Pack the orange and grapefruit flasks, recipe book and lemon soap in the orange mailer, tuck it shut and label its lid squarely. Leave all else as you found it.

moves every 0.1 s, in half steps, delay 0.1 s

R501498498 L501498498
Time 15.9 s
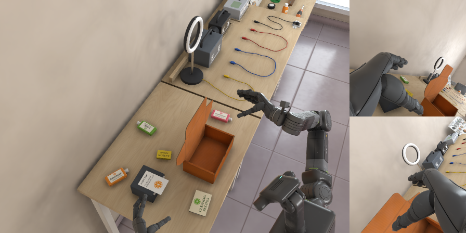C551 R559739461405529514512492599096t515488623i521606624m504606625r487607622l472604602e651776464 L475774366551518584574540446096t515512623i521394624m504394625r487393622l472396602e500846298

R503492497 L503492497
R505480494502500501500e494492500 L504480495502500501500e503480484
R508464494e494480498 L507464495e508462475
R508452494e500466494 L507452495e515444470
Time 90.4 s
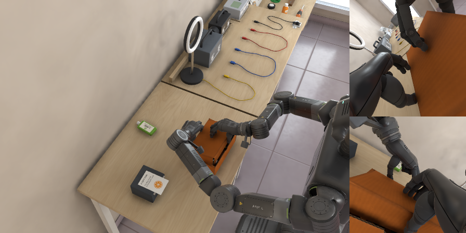C551 R540798460461592507421463549062t490488618i521565626m504565626r488562621l473565611e625788504 L516807469509595529446530421057t515488624i523415625m507417625r490459564l479460558e540776376

Rm500499499
L504502498498502501500
R502504499497500495500m500498499
R508506494494500492500m500498499
R515506490490498485500 L504502498498504501500
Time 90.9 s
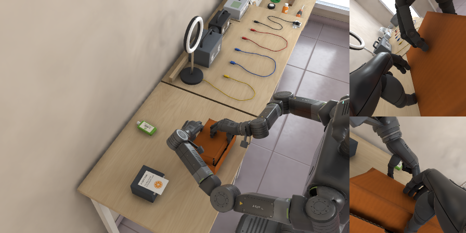C551 R540799460463593507421465549062t490488618i521565626m504565625r488562621l473565611e624788503 L516807469509595529445529421057t515488624i523415625m507417625r490459564l479460558e540776376

R523510484486498478500m500499500 L504504498498506501500
R528510484488500477500m500498500r500495499
R528516488500502482500m500498501r500498499 L505504497500504500500t500502500r500500502l500500501
R528522493509504491500
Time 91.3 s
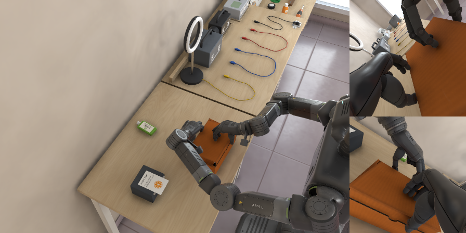C551 R544801458475597500417479551056t489494619i521565626m504565625r488559621l473565611e623788503 L517807469510595529444529423057t515488624i523415625m507417625r490459565l479460558e540775377

R525524492510502497500m500497500 L505502497498504501500
R521524489505500502500m500497499 Li501503500
R515520490504500503500m500498498
R510516493502500504500m500499498 Lt500500501i501503501
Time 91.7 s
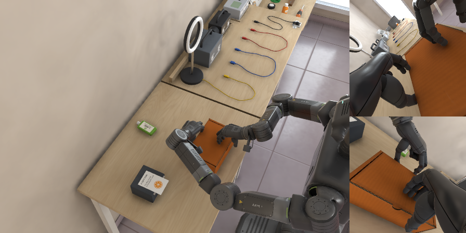C551 R549806456477597506417477551055t489494619i521565626m504563626r488560620l473565611e624790502 L517808469510595529442529424058t515490624i523416625m507417625r490459566l479460559e540775378

R506510495503500505500m501501498 L501500497
R505506497m501503500
R504504498501500502500m500503501 Li501503500
Ri500498499m499503503
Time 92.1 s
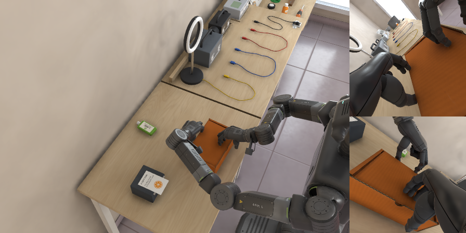C551 R550807456474596507418474550056t489494619i521566626m505565624r488560620l473565611e626792501 L517808469510595529442529424058t515490625i524416626m507417625r490459566l479460559e540775378

Ri500497498m499501503
Ri500497498m499500503
R500502500t511499503i500505501m500505501r499509501l500505499 Lt501499499i500503499
R500486500t526505505i500506501r499510501l500506498e491488505 L500482500i500504499
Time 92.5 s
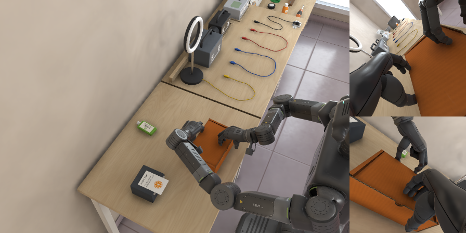C551 R550807455474596508418473550054t489494620i521563624m504564625r488560620l473565611e626792501 L517808469510595529442529424058t515490625i524416626m507417625r490459566l479460559e540775378

R500460500500498500500t523510504 L496456500500500500500
R500430504506484499500t514510501 L486432487503486501500i500501500
R504414507513466498500t504509500 L479428468505468502500i500498500
R502420517520452499500t501511500l500501500 L470438441510450502500
